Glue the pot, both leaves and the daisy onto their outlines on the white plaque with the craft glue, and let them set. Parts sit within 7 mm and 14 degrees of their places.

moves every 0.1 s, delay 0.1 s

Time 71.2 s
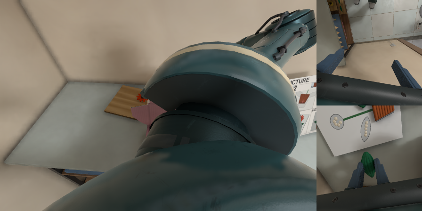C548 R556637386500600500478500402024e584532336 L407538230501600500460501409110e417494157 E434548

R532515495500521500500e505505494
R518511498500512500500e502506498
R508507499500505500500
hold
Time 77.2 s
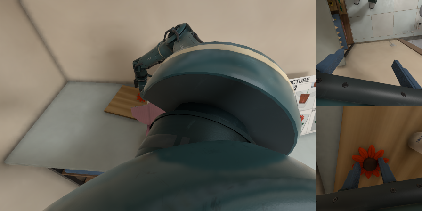C548 R482648407500600500524500403032e523547365 L407538230501600500460501409110e417494157 E434548

hold
hold
R500500500500501500493
R500500500500500500504
hold
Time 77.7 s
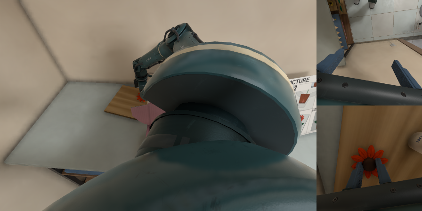C548 R482648407500600500523500403029e523547365 L407538230501600500460501409110e417494157 E434548

hold
hold
hold
R500492499
R501484499500501500500
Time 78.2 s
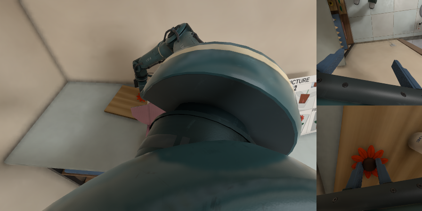C548 R482647407500600500524500403029e524546365 L407538230501600500460501409110e417494157 E434548

R506479499500502500500
R514477497500503500500
R530473493500506500500
R544470490500509500500
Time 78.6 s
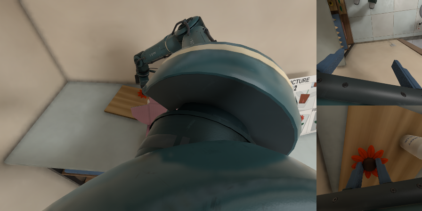C548 R488637405500600501519501402029e536541364 L407538230501600500460501408110e417494157 E434548

R553470488500511501500
R555473487499511501500
R557478488499511500500
R558482489499511499500e550500470
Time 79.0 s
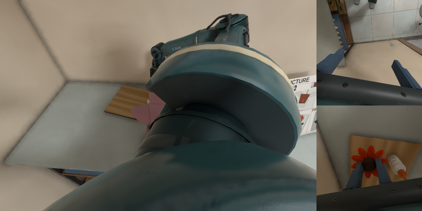C548 R511626400499600501503501400029e562538355 L407538230501600500460501408110e417494157 E434548

R560487491499511499500e545501468
R560492493500511500500e539503467
R561499494500510500500
R561506496500509500500
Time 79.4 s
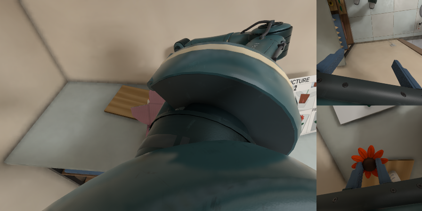C548 R536623397499600501487501401029e579540342 L407539230501600500460501409110e417494157 E434548

R561513499500509499500
R559517502500509499500e513506484
R558523504500508500500e508512490
R555527505500507500500e504514493
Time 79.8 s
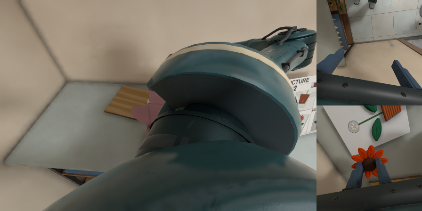C548 R561629397500600500475500403029e585540334 L407538230501600500460501408110e417494157 E434548

R547528505500506500500
R537526505501505500500
R522517503501503499500
R510509501500502499500
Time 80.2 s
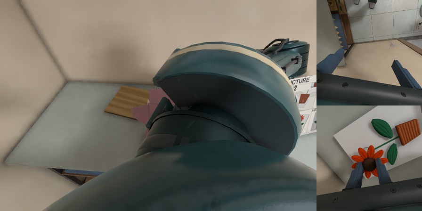C548 R577640399500600501468500405029e584546334 L407538230501600500460501409110e417494157 E434548

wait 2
R500500500
hold
R500501500
R501507500
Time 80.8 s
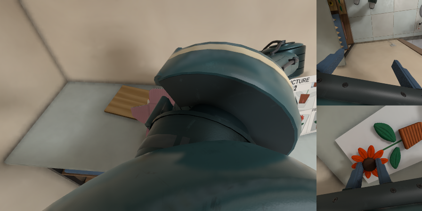C548 R578640399500600500467500406029e584547335 L407538230501600500460501408110e417494157 E434548

R501513500
R501515501
R501514501
R500511500
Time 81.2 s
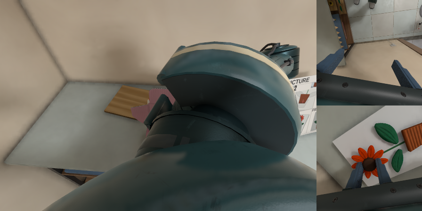C548 R578646399500600500467500406029e582550337 L407538230501600500460501409110e417494157 E434548

R500508500500499500500
hold
R500502500
hold
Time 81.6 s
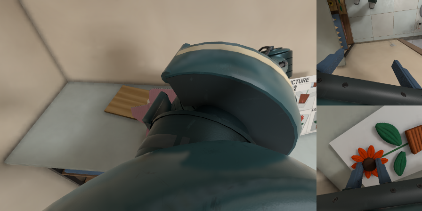C548 R578648399500600500467500405029e581551337 L407538230501600500460501409110e417494157 E434548

hold
hold
R500502500500500500512
hold
hold
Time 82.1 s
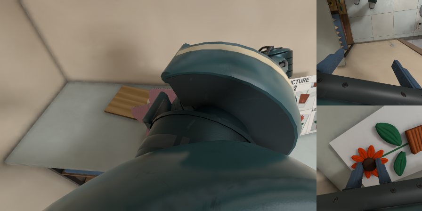C548 R578648399500600500467500405035e581551337 L407538230501600500460501409110e417494157 E434548

hold
hold
hold
R498492496500500500540e506495494
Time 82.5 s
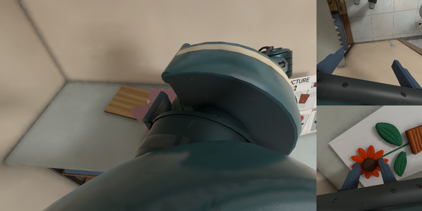C548 R578648399500600500467500405041e581551337 L407538230501600500460501408110e417494157 E434548

R496482491500500500540e512487489
R494471486500500500540e516477484
R492463483500500500540e517474482
R490457481500500500540e517472479
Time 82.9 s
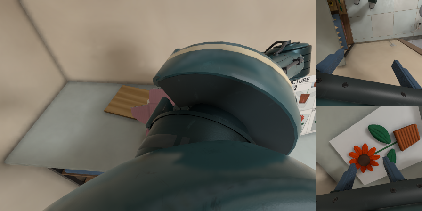C548 R576637394500600500468501405070e587543331 L407538230501600500460501409110e417494157 E434548

R490455480500500501540e516473476 Le500500501
R490457480e513476476
R491462482e510479479
R493470486499500500500e506486486
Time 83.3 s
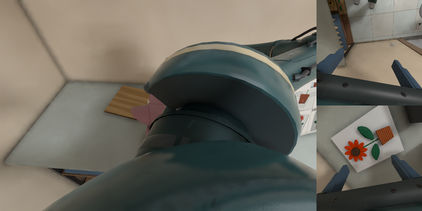C548 R572619386500600501468501405106e593533321 L407538230501600500460501408110e417494157 E434548

R495479490
R497489495
R499497498
hold
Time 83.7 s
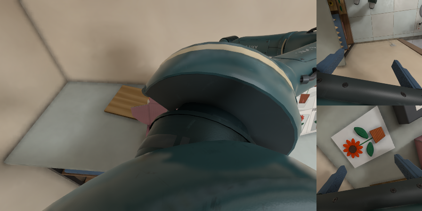C548 R571613383500600500467500405110e594529318 L407538230501600500460501408110e417494157 E434548

hold
hold
hold
hold
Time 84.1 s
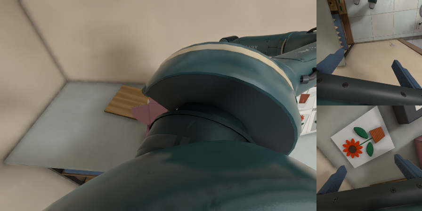C548 R571613383500600500467500405110e594530318 L407538230501600500460501409110e417494157 E434548

hold
hold
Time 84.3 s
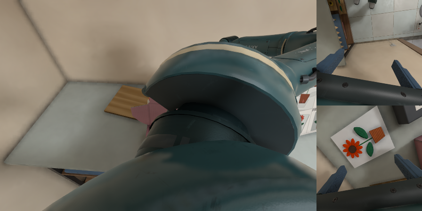C548 R571613383500600500468500405110e594530318 L407538230501600500460501409110e417494157 E434548

hold
hold
hold
hold
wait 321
done
